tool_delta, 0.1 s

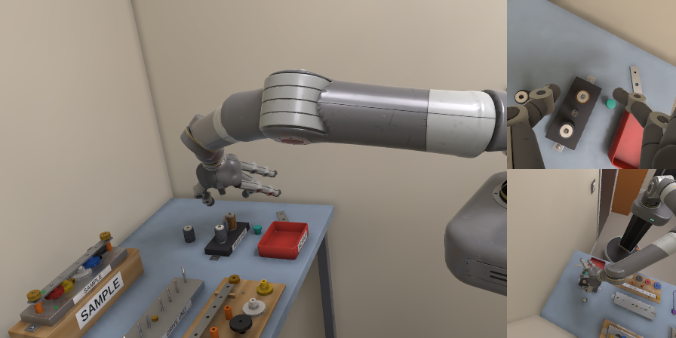R -139 554 1214, 6 81 59, 99 -10 3, 76, tips 0 -57 176, 30 125 157, 0 42 178, -30 124 157. Base. Camera 1527, -5 37 93, 99 13 0

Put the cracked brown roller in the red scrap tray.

R490489509499508501489t500509500i500500500m500498500r500500500 B500500500
